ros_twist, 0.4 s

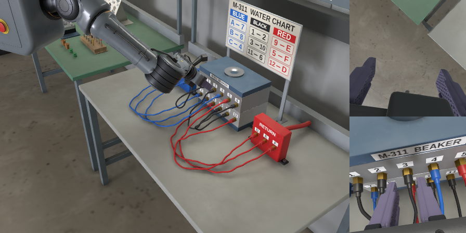R 492 -505 958, 61 -36 -71, -51 -86 0, 29. L 535 396 1439, 0 0 -100, 0 -100 0, 94. Base. Camera -764 -975 1771, 72 36 -59, 44 -90 -1

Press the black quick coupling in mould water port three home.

right_twist: {linear: {x: -0.087, y: 0.051, z: 0.165}, angular: {x: 0.00, y: 0.00, z: 0.00}}
right_gripper: {position: 0.029}
left_twist: {linear: {x: 0.000, y: 0.000, z: 0.000}, angular: {x: 0.00, y: 0.00, z: 0.00}}
left_gripper: {position: 0.094}
cmd_vel: {linear: {x: 0.000, y: 0.000}, angular: {z: 0.000}}
